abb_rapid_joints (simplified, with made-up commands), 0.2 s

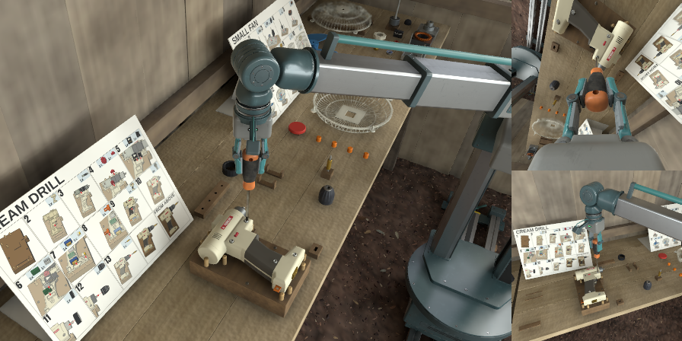R joints 44 104 218 218 0 -104 -74, 680 -598 263, 0 0 -100, 51 -86 0, 31. Torso joints 607. Base. Camera 1345 -275 920, -67 -31 -67, -46 89 5
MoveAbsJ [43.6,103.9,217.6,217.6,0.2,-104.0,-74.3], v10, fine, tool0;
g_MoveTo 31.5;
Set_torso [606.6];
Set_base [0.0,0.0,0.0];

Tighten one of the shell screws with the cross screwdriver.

MoveAbsJ [43.6,103.8,218.3,218.3,0.1,-104.1,-112.3], v20, fine, tool0;
g_MoveTo 22.5;
Set_base [0.1,0.0,0.0];
